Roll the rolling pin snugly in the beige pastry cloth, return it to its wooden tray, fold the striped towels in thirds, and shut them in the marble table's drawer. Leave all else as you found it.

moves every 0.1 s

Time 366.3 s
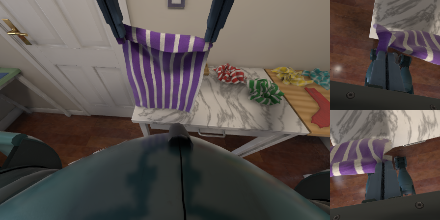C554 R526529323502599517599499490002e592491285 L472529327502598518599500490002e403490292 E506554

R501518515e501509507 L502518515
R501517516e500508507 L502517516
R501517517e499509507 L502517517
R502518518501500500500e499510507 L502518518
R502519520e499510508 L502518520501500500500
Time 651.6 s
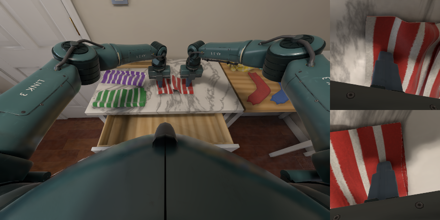C554 R535615379500600509600500504000e573537315 L491615377499600509600500504000e445541317 E500554

R514502502
R514502502
R514502501
R514502501
R514502501
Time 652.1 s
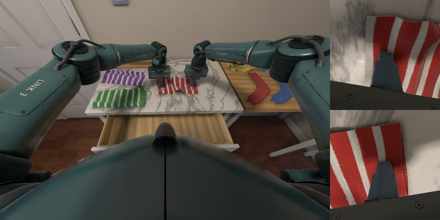C554 R542615380500600509600500504000e578537314 L491615377499600509600500504000e445541317 E500554

R514502501
R514502501
R514502501
R510502501
hold
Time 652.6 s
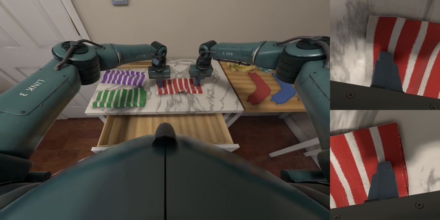C554 R547615380500600509600500504000e581537313 L491615377499600509600500504000e445541317 E500554

hold
hold
R501496500 L500496500
R501491500500500500512 L501491500499500500512
R498490501498500500500 L502491501497500500500
R494494500495500500521 L504494500495500500522
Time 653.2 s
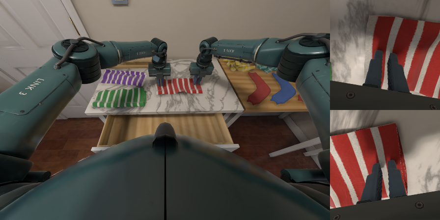C554 R547612380500600507600500504016e581536313 L492612377499600506600500504015e446540317 E500554

R492497499 L504497500496500500500
R494499499498500500515 L505499500498500500516
R494498500 L505499500
R494499500500500500515 L506499500500500500514
R494499500 L505498500
